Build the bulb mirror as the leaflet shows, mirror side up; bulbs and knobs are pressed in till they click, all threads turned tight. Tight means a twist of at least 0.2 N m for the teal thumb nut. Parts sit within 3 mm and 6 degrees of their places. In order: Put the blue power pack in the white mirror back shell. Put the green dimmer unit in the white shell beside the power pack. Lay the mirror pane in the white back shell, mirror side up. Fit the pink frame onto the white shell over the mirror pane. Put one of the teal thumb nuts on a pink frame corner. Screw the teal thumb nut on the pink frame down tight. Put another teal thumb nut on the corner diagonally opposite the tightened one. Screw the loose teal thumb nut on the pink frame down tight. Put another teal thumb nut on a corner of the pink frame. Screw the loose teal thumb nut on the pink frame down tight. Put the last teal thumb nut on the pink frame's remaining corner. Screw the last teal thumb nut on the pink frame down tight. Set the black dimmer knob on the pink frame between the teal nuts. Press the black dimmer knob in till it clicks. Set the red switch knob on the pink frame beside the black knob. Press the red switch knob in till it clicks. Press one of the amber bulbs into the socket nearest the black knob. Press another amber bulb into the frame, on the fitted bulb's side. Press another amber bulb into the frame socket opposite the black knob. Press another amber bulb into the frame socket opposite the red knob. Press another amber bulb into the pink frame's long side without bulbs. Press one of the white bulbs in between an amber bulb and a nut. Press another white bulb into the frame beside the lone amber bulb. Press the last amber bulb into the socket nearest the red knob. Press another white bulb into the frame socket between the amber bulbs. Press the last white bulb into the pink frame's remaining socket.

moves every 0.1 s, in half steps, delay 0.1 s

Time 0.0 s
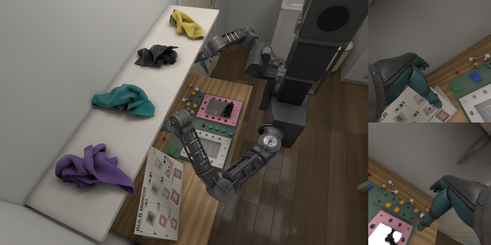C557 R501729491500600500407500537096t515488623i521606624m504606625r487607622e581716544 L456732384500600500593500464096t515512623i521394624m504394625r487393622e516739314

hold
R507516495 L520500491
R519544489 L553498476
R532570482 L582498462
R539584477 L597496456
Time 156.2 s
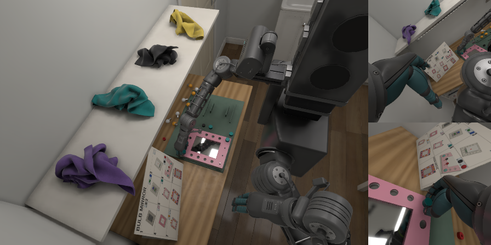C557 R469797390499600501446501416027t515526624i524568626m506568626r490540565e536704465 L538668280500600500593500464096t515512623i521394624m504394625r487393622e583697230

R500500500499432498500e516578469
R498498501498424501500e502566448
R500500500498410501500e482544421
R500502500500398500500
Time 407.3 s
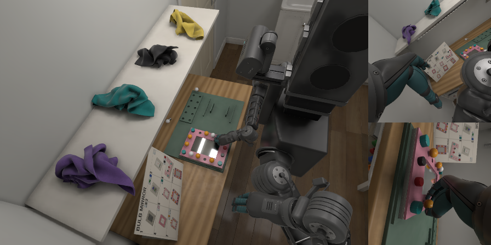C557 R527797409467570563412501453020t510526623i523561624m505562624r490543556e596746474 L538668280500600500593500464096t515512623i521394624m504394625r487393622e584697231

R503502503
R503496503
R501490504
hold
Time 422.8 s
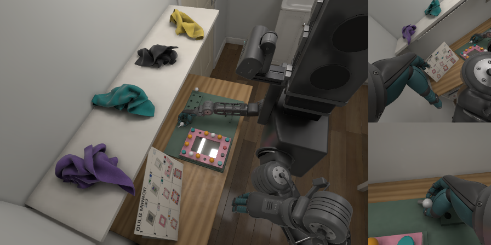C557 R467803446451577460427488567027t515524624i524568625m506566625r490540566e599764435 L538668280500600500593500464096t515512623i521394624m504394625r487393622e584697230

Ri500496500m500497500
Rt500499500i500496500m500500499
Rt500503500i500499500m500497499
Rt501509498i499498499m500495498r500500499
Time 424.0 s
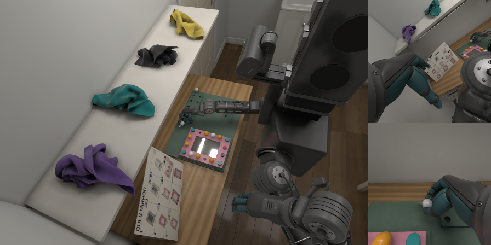C557 R469796443452580463423483562021t515527624i523564625m506562625r490540561e603763438 L538668280500600500593500464096t515512623i521394624m504394625r487393622e584697230

R547452400552454498500t500513497i499494498m500493497e525494523
R547466400552452496500t501515496i499493498m500492497r500501498
R548482398550450492500r500501499
R545492396549450489500r500501499
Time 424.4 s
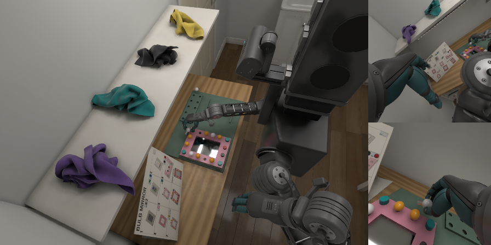C557 R480784420462591485408466521021t515527624i523563625m506562626r490541557e609762441 L538668280500600500593500464096t515512623i521394624m504394625r487393622e584697230

R543498397546450487500r499501499
R546504398545448484500
R548508398544448480500
R546510398542448476500
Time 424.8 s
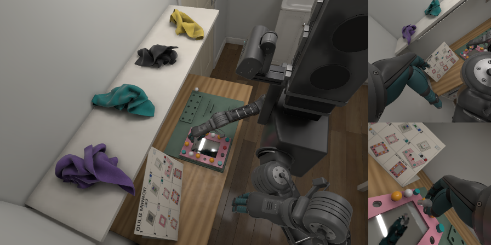C557 R490784399473596506406475476021t515527624i523564625m506562626r489543556e604761446 L538668280500600500593500464096t515512623i521394624m504394625r487393622e584697230

R545514401538452476500
R533526426529464479500
R522534454518478485500
R510524480508490493500
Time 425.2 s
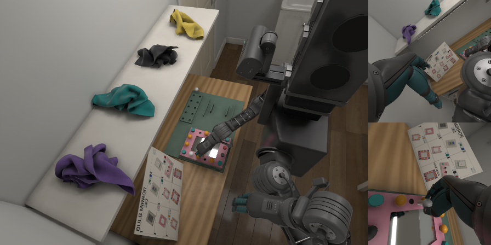C557 R499787380483595526418501443021t515527624i523564625m506562626r489543556e592762442 L538668280500600500593500464096t515512623i521394624m504394625r487393622e584697230

R504508492501496497500t500510498i500495499m500494498
hold
R498500501
hold
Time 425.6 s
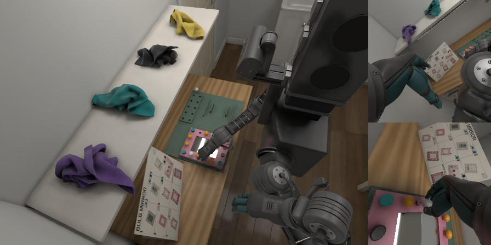C557 R501790378485595529421506439021t515527624i524563626m506562626r489543556e590762440 L538668280500600500593500464096t515512623i521394624m504394625r487393622e584697230

R498504501497500497500
R496506501494500496500
R496506501
R499506503
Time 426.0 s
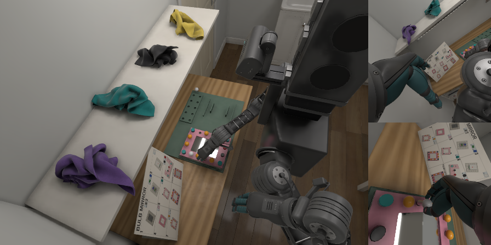C557 R500791378486595527421506439021t515527624i524563626m506562626r489543556e590762440 L538668280500600500593500464096t515512623i521394624m504394625r487393622e584697230

R499506503
R498504505
R498502505
R498502505
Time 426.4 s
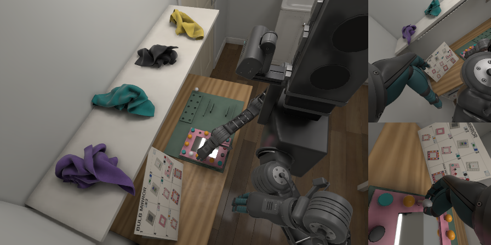C557 R500792378487596526421506439021t515527624i524563626m506562626r489543556e590762441 L538668280500600500593500464096t515512623i521394624m504394625r487393622e584697230

R500504500505500502500
R501506497511500507500
R505508492519500510500
R509508488523500511500
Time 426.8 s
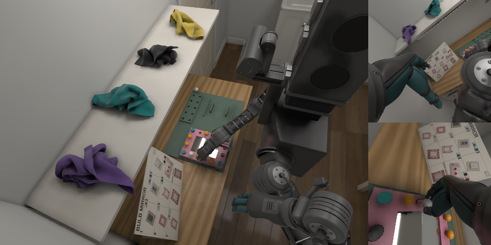C557 R500793379484594529421506439021t515527624i524563626m506562626r489543556e590762441 L538668280500600500593500464096t515512623i521394624m504394625r487393622e584697230

R507508485524500513500
R508508487524500515500
R508506487524500513500
R507504489521500511500
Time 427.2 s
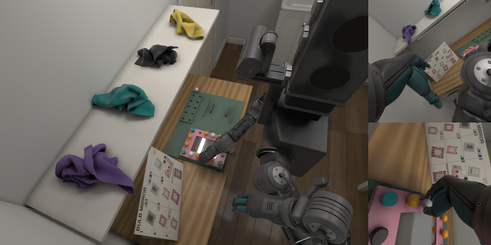C557 R501794377476586545420509440021t515527624i524563626m506562626r489543556e590762437 L538668280500600500593500464096t515512623i521394624m504394625r487393622e584697230

R502502493513500508500
R501500497
hold
hold
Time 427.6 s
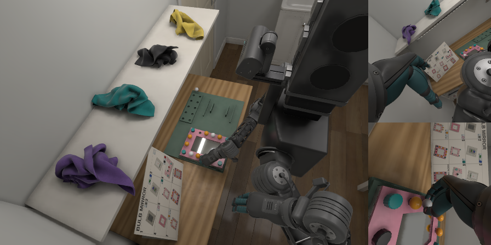C557 R502795375471580553420511441021t515527624i524563626m506562626r489543556e589763435 L538668280500600500593500464096t515512623i521394624m504394625r487393622e584697230

R500510500t501513497i498494498
R500520500t502519494i498491497m500490496
R500524500t502520494
R501526502t504522493i499491497m499489496
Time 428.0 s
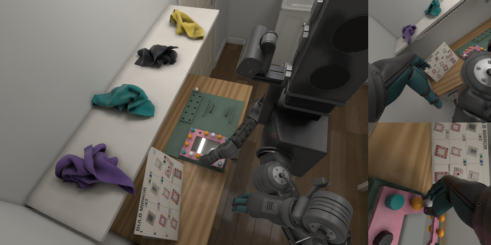C557 R501796375471580553420510441020t513526624i523562625m507562626r489543556e590763435 L538668280500600500593500464096t515512623i521394624m504394625r487393622e584697230

R503524503t506526492i499491497m499489496
Rt506529490i498490496m499487494
R504512505t506530490
R504504505
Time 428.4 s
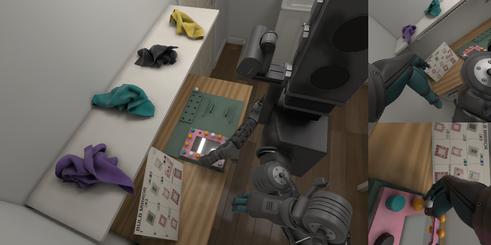C557 R501797375471579553420510441020t511526624i523560624m505561625r489543556e590763434 L538668280500600500593500464096t515512623i521394624m504394625r487393622e584697231

R501496504
R499490504
R499490503
Rt504527490i498487495m500485493
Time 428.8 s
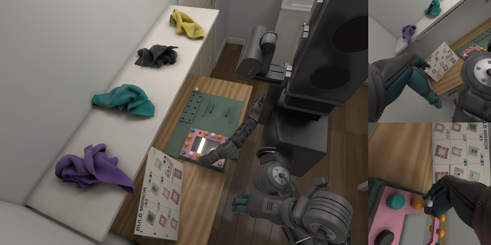C557 R502796375472580553420511441019t513528624i523562625m505562625r489543556e590763435 L538668280500600500593500464096t515512623i521394624m504394625r487393622e584697230

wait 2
Rt502521494i499490497m500488495
Rt500507498i499497499m500496498
Rt500499500i500501500m500501500
Rt499497500i499503500m499503500
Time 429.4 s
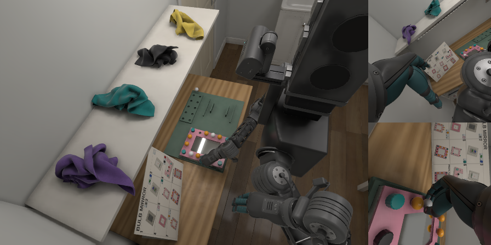C557 R502796375472580553420511441020t514527624i524563625m507562626r489543556e590763435 L538668280500600500593500464096t515512623i521394624m504394625r487393622e584697230

Rt499495500i499504500m499505500
Rt500490500i500512500m500512500r500498504
Rt501493500i500510500r501497506
Ri500506500r501498508
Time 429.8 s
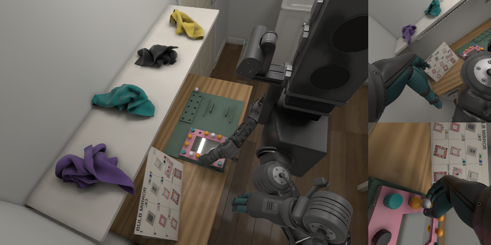C557 R501795376471580553420510441033t513522624i523569625m506569626r489542557e590763435 L538668280500600500593500464096t515512623i521394624m504394625r487393622e584697230

Rt501500500
Rr500500504
hold
hold
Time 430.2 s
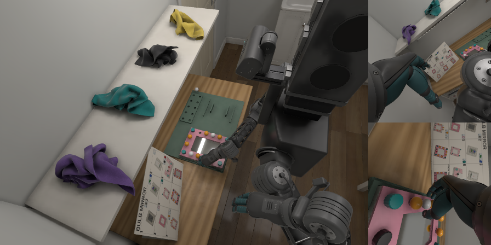C557 R502795375472580553420511441042t515518624i523576625m506575625r490540565e590763435 L538668280500600500593500464096t515512623i521394624m504394625r487393622e584697230

R502494499
R507474491
R510456492497502499500
R506462534496510499500e505498519
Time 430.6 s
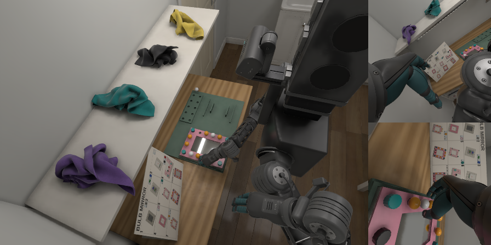C557 R503792374472580553420510441042t515518624i523576625m506575625r490540566e590763434 L538668280500600500593500464096t515512623i521394624m504394625r487393622e584697230

R498478588492518501500e522492554
R494492624492522503500e535488574
R492498631491522503500
R490500636490524502500
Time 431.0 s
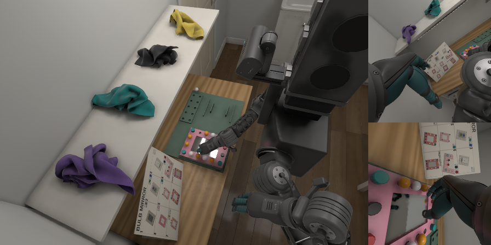C557 R503787393477583552413507451042t515518624i523576625m506575625r490540566e594761443 L538668280500600500593500464096t515512623i521394624m504394625r487393622e584697230

R488500638490524502500
R490500636492524503500
R492500635492524503500
R492500635492526503500
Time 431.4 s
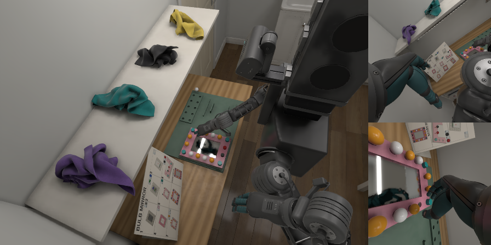C557 R501787421485586549406502467042t515518624i523576625m506575625r490540566e602756458 L538668280500600500593500464096t515512623i521394624m504394625r487393622e584697230

R490500638494526500500e525464557
R490500636494524500500e520462555
R488498638494524502500e517464547
R492502635494526502500e516468539
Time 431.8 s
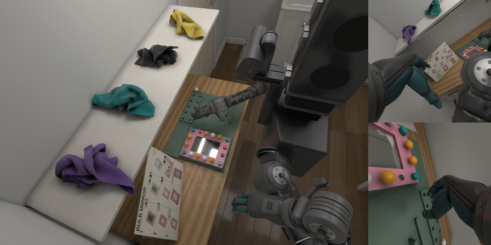C557 R499787450492588546401500484042t515518624i523576625m506575625r490540566e608749470 L538668280500600500593500464096t515512623i521394624m504394625r487393622e584697230

R492504635496526501500
R490508636496524501500
R492514635496524499500
R492518635496526499500
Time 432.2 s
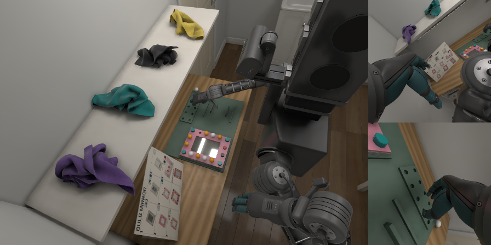C557 R497789479500590544400499502042t515518624i523576625m506575625r490540566e610743477 L538668280500600500593500464096t515512623i521394624m504394625r487393622e584697230

R490520631498526501500
R491522629498524501500
R493522622500522500500
R494518600500518500500
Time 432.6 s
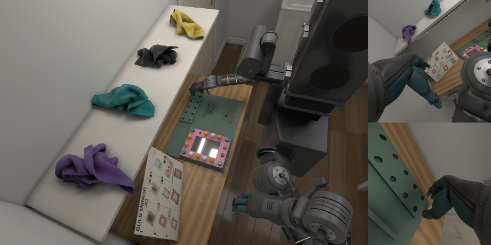C557 R496793507508591540402500520042t515518624i523576625m506575625r490540566e607740480 L538668280500600500593500464096t515512623i521394624m504394625r487393622e584697230

R494514572500514500500
R497508537500508500500
hold
R500500500
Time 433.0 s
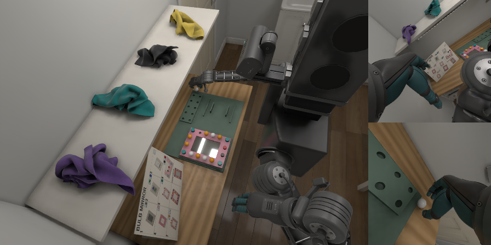C557 R495795520512591539404500529042t515518624i523576625m506575625r490540566e602740480 L538668280500600500593500464096t515512623i521394624m504394625r487393622e584697230

hold
R500502500
R496516499
R491530499
R492532501
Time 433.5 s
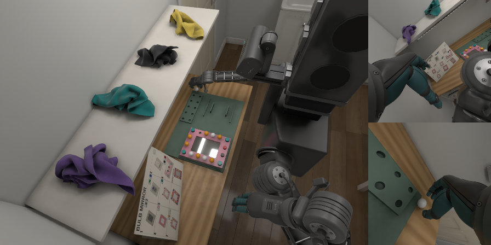C557 R495796520512591540404500529042t515518624i523576625m506575625r490540566e601740480 L538668280500600500593500464096t515512623i521394624m504394625r487393622e584697230

R499528504
R502516506
hold
R499500498
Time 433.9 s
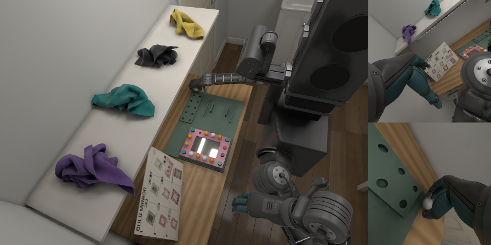C557 R494802520512591540404500529042t515518624i523576625m506575625r490540566e599742478 L538668280500600500593500464096t515512623i521394624m504394625r487393622e584697230

hold
Rt500505500i500496500m500495500
hold
Rt500505500i500496500m500495500
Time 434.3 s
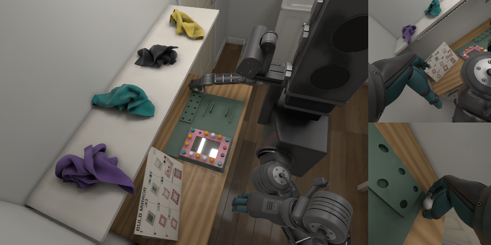C557 R494802520512591540404500529040t515519624i523575625m506574625r490540566e600742478 L538668280500600500593500464096t515512623i521394624m504394625r487393622e584697230

Rt500504500i500496500m500495500
Rt500504500i500496500m500495500
Rt500504500i500496500m500495500
Rt500504500i500496500m500495500
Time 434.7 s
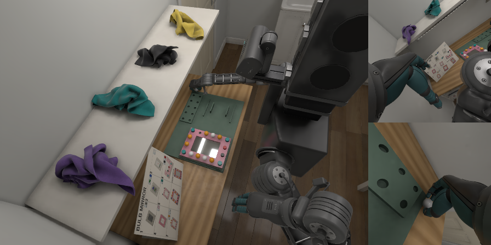C557 R494802520512591540404500529028t515525624i523569625m506567626r490540566e600742478 L538668280500600500593500464096t515512623i521394624m504394625r487393622e584697230

Rt500499500i500496500m500499500
Ri500496500m500500499
Ri500496500
Ri500498500
